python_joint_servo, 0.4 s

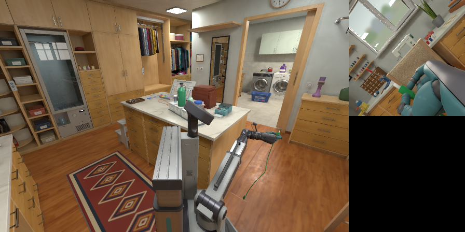R joints -49 116 93 -76 -67 150, 613 363 912, 92 38 -3, 38 -92 0, 0, tips 18 38 104, 19 60 103, 7 33 70, -8 28 63, -18 31 56. Torso joints 144. Base. Camera -125 -586 1475, -3 92 -39, 100 2 -3
arm.servo_j([-0.857, 2.031, 0.093, -1.333, -1.174, 2.615])
arm.gripper.move(0.000)
arm.move_thumb(0.018, 0.038, 0.104)
arm.move_index(0.019, 0.060, 0.103)
arm.move_middle(0.007, 0.033, 0.070)
arm.move_ring(-0.008, 0.028, 0.063)
arm.move_little(-0.018, 0.031, 0.056)
torso.move(0.144)
base.move(0.000, 0.000, 0.000)

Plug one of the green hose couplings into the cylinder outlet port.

arm.servo_j([-0.826, 2.166, 0.152, -1.270, -1.175, 2.472])
arm.move_thumb(0.022, 0.064, 0.080)
arm.move_index(0.025, 0.037, 0.086)
arm.move_middle(0.007, 0.032, 0.069)
arm.move_ring(-0.009, 0.029, 0.062)
arm.move_little(-0.017, 0.031, 0.056)
